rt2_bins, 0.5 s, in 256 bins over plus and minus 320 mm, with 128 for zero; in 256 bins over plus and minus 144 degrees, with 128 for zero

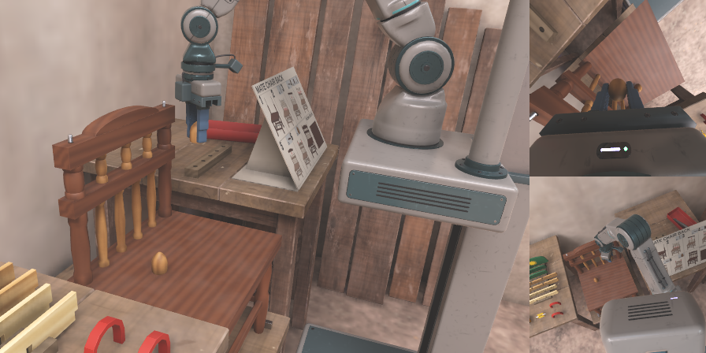R 491 155 970, 0 0 -100, -82 57 0, 30. Base. Camera 109 996 1255, 24 -90 -38, -96 -29 8

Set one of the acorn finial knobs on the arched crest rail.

0 141 116 157 128 128 176 254 128 128 128
